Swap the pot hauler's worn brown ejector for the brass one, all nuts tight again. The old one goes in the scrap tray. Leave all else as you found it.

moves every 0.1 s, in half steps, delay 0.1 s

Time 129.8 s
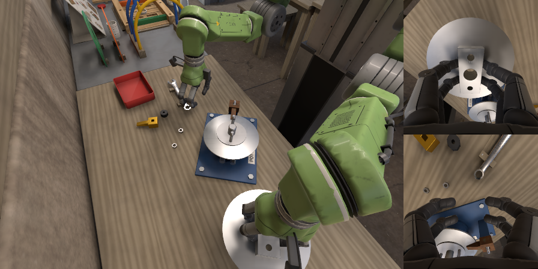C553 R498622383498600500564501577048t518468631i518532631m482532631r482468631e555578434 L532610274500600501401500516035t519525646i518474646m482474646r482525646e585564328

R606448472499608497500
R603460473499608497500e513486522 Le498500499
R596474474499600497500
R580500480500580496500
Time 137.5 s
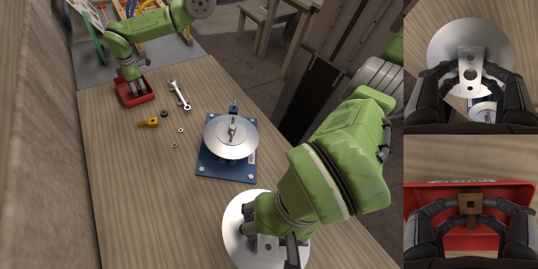C553 R427652425503600502550501414033t519476631i518525631m482515631r482486631e498561429 L532610274500600501401500516035t519525646i518474646m482474646r482525646e584565328

Rt500498499i500502499m500502499r500498499 Li501553464m501552465r501449467
Rt500495499i500505499m500507499r500493499 Li501553464m501552465r501449467
Rt500492500i500510504m500514500r500485500 Li501553464m501552465r501449467
Rt500495501i500507503 Li501553464m501552465r501449467
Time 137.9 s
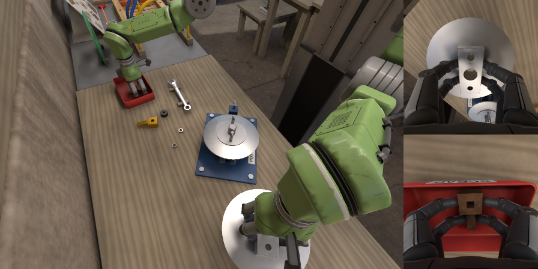C553 R427653424503600503550501414041t519472630i518528630m482520630r482481630e497561429 L532610274500600501401500516035t519525646i518474646m482474646r482525646e584565328

Rt500500501i500502500 Li501553464m501552465r501449467
Ri500498497m500503500 Li501553464m501552465r501449467
Ri500497498 Li501553464m501552465r501449467
Li501553464m501552465r501449467
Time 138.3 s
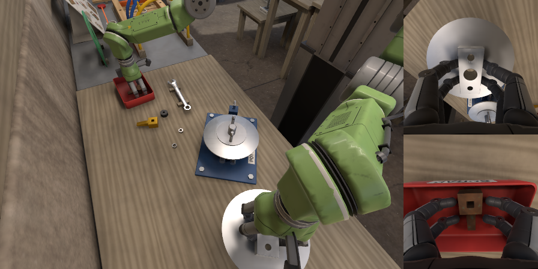C553 R427653424503600503550501414046t519470631i518531631m482530631r482470631e497561429 L532610274500600501401500516035t519525646i518474646m482474646r482525646e584565328

Li501553464m501552465r501449467
Li501553464m501552465r501449467
R504496502 Li501553464m501552465r501449467
Li501553464m501552465r501449467
R504496500 Li501553464m501552465r501449467
Li501553464m501552465r501449467
Li501553464m501552465r501449466
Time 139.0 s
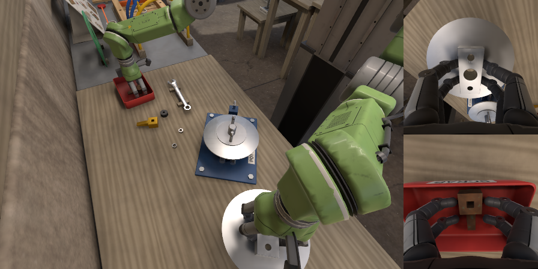C553 R428652424503600503550501414045t519470631i518530631m482530631r482470631e498562429 L532610274500600501401500516035t519525646i518474646m482474646r482525646e584565328

Li501553464m501552465r501449466
R504494502 Li501553464m501552465r501449467
R504488502 Li501553464m501552465r501449467
R504478502 Li501553464m501552465r501449467
R502468501 Li501553464m501552465r501449466
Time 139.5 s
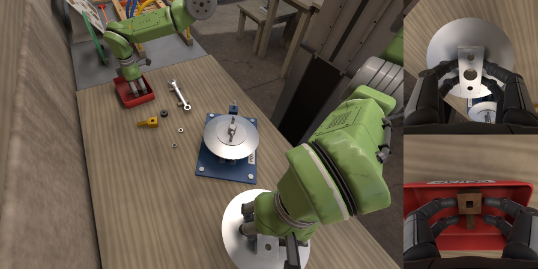C553 R428650424503600502550501414045t519470631i518530631m482530631r482470631e499563429 L532610274500600501401500516035t519525646i518474646m482474646r482525646e584565328

R504462502500502500500 Li501553464m501552465r501449466
R503456499 Li501553464m501552465r501449466
R510460485500504500500t500498500i500502500m500502500r500498500 Li501553464m501552465r501449467
R519466462500508500500 Li501553464m501552465r501449467
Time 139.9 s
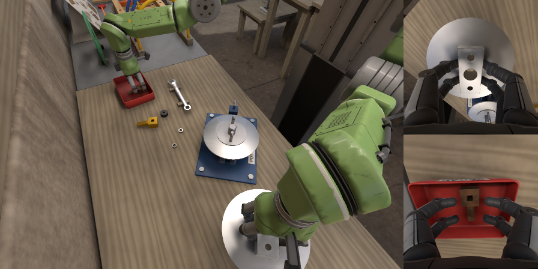C553 R428643424503600503549501413045t519470631i518530631m482530631r482470631e503565429 L532610274500600501401500516035t519525646i518474646m482474646r482525646e584565328

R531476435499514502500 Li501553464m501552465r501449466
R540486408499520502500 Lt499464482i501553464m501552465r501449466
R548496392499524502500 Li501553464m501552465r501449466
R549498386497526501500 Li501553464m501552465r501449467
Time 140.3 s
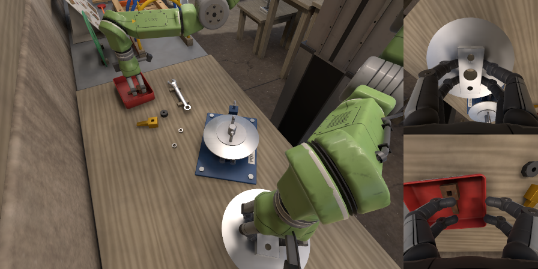C553 R434639408501600502539501408048t519468631i518532631m482532631r482468631e510569423 L532610274500600501401500516035t518525646i518474646m482474646r482525646e584565328

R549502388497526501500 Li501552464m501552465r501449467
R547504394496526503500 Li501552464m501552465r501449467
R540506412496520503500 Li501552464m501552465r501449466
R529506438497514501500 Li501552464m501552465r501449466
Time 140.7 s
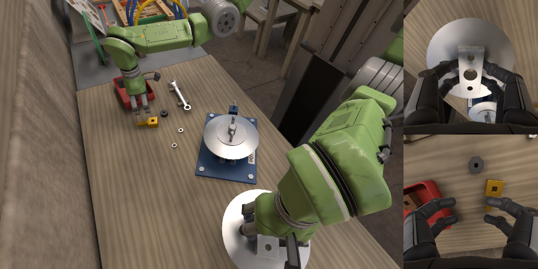C553 R445640382500600501519501402048t519468631i518532631m482532631r482468631e515571415 L532610274500600501401500516035t518525646i518474646m482474646r482525646e584565328

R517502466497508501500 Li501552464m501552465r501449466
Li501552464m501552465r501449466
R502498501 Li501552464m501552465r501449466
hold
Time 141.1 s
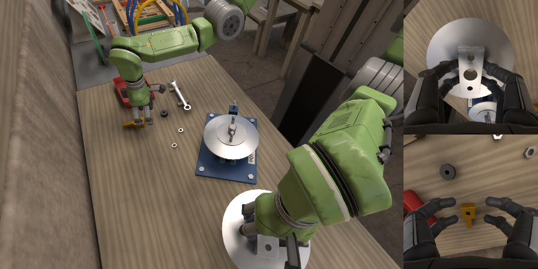C553 R447641377499600500515500401048t519468631i518532631m482532631r482468631e515571413 L532610274500600501401500516035t518525646i518474646m482474646r482525646e584565328

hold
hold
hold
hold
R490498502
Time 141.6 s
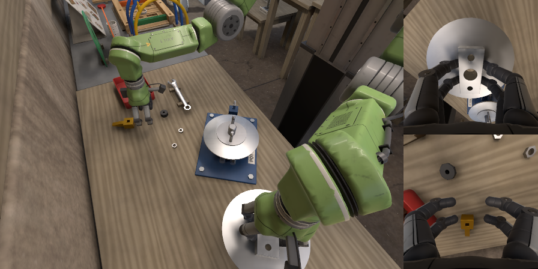C553 R447641377500600500516500401048t519468631i518532631m482532631r482468631e515571413 L532610274500600501401500516035t518525646i518474646m482474646r482525646e584565328

R474498503499502502500
R450496502497504505500
R432496502496504509500
R422494499495504511500
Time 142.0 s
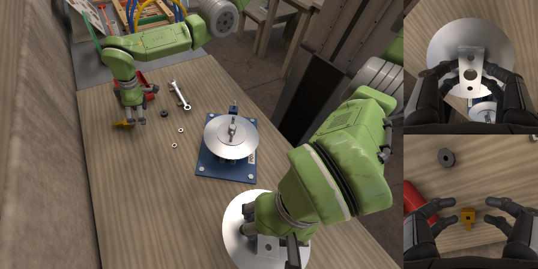C553 R434640377496600498513499401048t519468631i518532631m482532631r482468631e508565411 L532610274500600501401500516035t518525646i518474646m482474646r482525646e584565328

R426496501495504511500
R444494501496504509500
R465496503
R485496504
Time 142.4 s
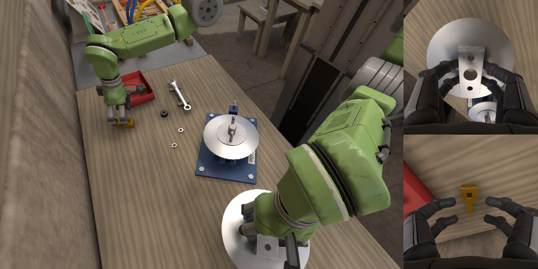C553 R423640377491600496511497401048t519468631i518532631m482532631r482468631e498556409 L532610274500600501401500516035t518525646i518474646m482474646r482525646e585565328

hold
hold
hold
L501494503
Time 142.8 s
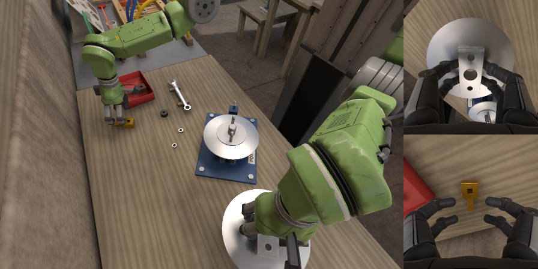C553 R423640377491599496511497401048t519468631i518532631m482532631r482468631e497556409 L532610274500600501401500516035t518525646i518474646m482474646r482525646e585565328

R504498509499502502500 L497494505 B501500502
R505498521499504502500 L495494511500504500500 B502500506
R507498530500504500500 L491494513 B504499511
R507498539500506500500 L487494518500506500500 B505499514
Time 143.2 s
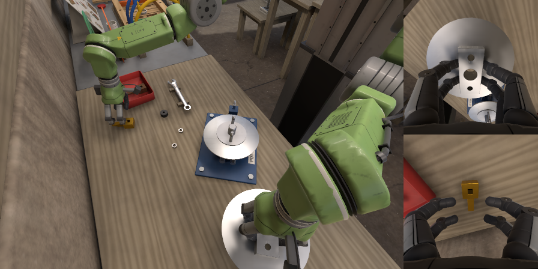C553 R423640377490599496511497401048t519468631i518532631m482532631r482468631e498559409 L532610274500600501401500516035t518525646i518474646m482474646r482525646e585565328

R508498547500506500500 L481492520499508502500 B506498517
R509500554500508500500 L479494523499508502500 B506498519
R510498556500508500500 L480494526500508500500 B507498521
R512498557500508500500 L480492526500508500500 B507499521
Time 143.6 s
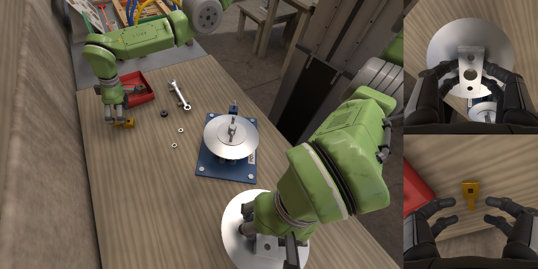C553 R423640377490599495511496401048t519468631i518532631m482532631r482468631e500565410 L532610274500600500401500516035t518525646i518474646m482474646r482525646e585565328

R512498553500508500500 L481492524500508500500 B507499520
R510498547500508500500 L483494521500508500500 B506499519
R508498542500506500500 L485494517500506500500 B506499516
R507498535500506500500 L488494514499504502500 B505499513
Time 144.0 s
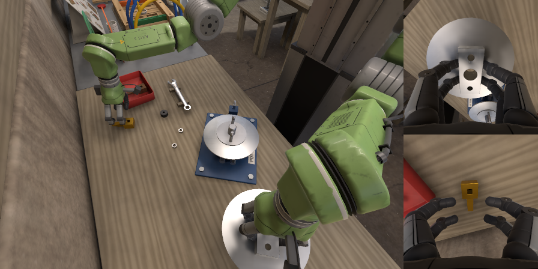C553 R423640377490599495511496401048t519468631i518532631m482532631r482468631e501569409 L532610274500600500401500516035t518525646i518474646m482474646r482525646e585565327

R504498524 L492494512 B503499509
R504500513 L498494508500502500500
R504496506
hold
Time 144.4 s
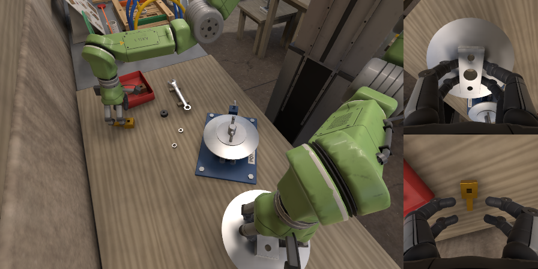C553 R423640377490599495511496401048t519468631i518532631m482532631r482468631e501570408 L532610274500600500401500516035t518525646i518474646m482474646r482525646e585565328

hold
hold
hold
R500500500503500495500
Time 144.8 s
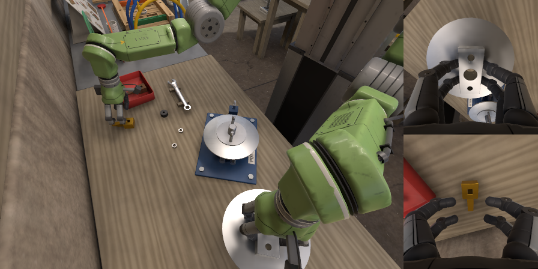C553 R423640377491599496511497401048t519468631i518532631m482532631r482468631e501570408 L532610274500600500401500516035t518525646i518474646m482474646r482525646e585565328

R501502503505500489500
R499502502506500487500
R502502501506500487500
R502498501
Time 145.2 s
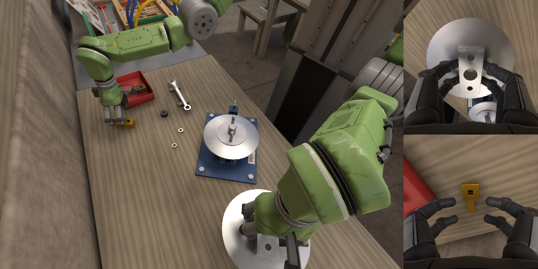C553 R423641377499600500511500401048t519468631i518532631m482532631r482468631e495565406 L532610274500600500401500516035t518525646i518474646m482474646r482525646e585565328

hold
hold
hold
R504506502
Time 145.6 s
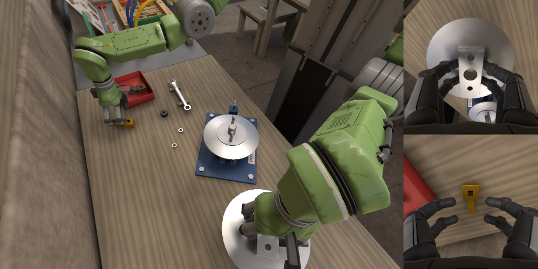C553 R423641377500600500511500401048t519468631i518532631m482532631r482468631e494564405 L532610274500600500401500516035t518525646i518474646m482474646r482525646e585565328

R504518502
R504530502
R504534502498500499500t500502500i500497500m500497500r500502500
R505536503t500504500i500495500m500495500r500505500
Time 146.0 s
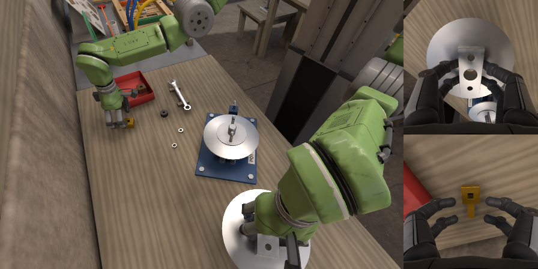C553 R423647377500600500511500401047t519469631i518532631m482531631r482468631e493563405 L532610274500600500401500516035t518525646i518474646m482474646r482525646e585565328

R503532504i500495500m500495500
R504524502t500506500i500495500m500495500r500505500
R504514502i500495500m500495500r500505500
R504506502t500504500i500495500m500495500r500505500
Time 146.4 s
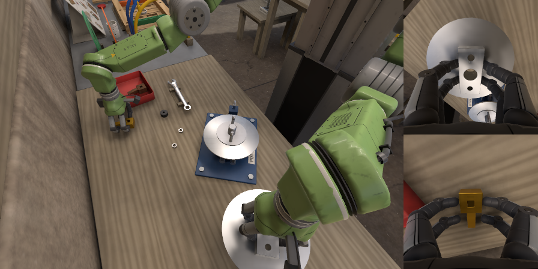C553 R423653377500600500511500401035t519475631i518526631m482525631r482474631e490561404 L532610274500600500401500516035t518525646i518474646m482474646r482525646e585565328

Rt500497500i500495500m500495500r500505500
Ri500500499m500495500r500505500 Lt501463482i499552465
Ri500501500m500495500r500505500
Rm500495500r500505500
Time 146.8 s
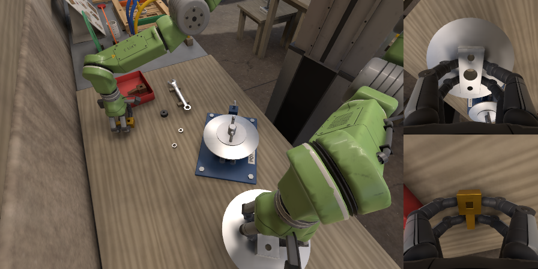C553 R423653377500600500511500401036t519472631i518524630m482519631r482480631e490561404 L532610274500600500401500516035t518525646i518474646m482474646r482525646e585565328

Rm500495500r500505500
Rm500495500r500505500
Rm500495500r500505500
Rt500503500i500499500m500499500r500501500
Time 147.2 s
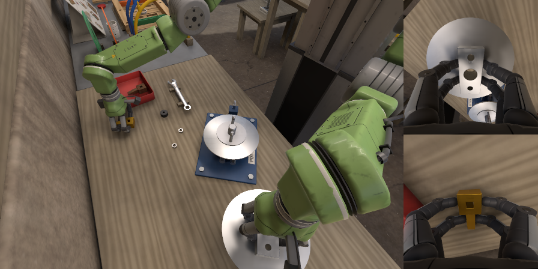C553 R423653377500600500511500401037t519472631i518525631m482514631r482485631e490562404 L532610274500600500401500516035t519525646i518474646m482474646r482525646e585565328

R502496501t500509497i500491496m500493495r500508495
R502492501t500514494i500484492m500485490r500515490
R502488501t500515493i500479489m500480487r500520486
R502478501i500480490r500519488
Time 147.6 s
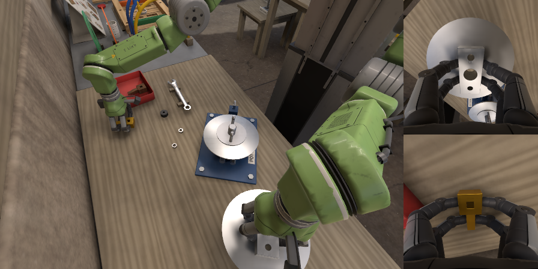C553 R423653377500600500511500401030t519477630i518523630m482513630r482486630e491562404 L532610274500600500401500516035t519525646i518474646m482474646r482525646e585565328

R504472502m500481489
R504474502
R504482502
R501486503
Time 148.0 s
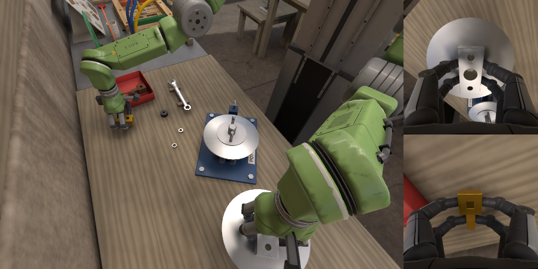C553 R423648377500600500511500401030t519477630i518523630m482513630r482486630e493563405 L532610274500600500401500516035t519525646i518474646m482474646r482525646e585565328

hold
hold
hold
R504482500
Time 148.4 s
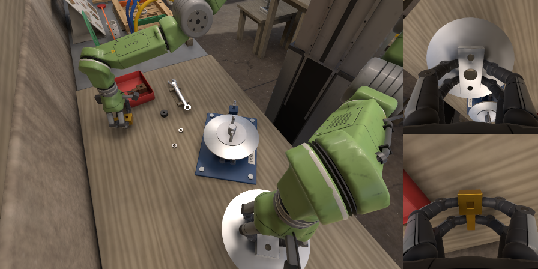C553 R423648377500600500511500401030t519477630i518523630m482513630r482486630e493564405 L532610274500600500401500516035t519525646i518474646m482474646r482525646e585565328

R508466502
R511442501500498500500
R515420501500496500500
R515402501500494500500
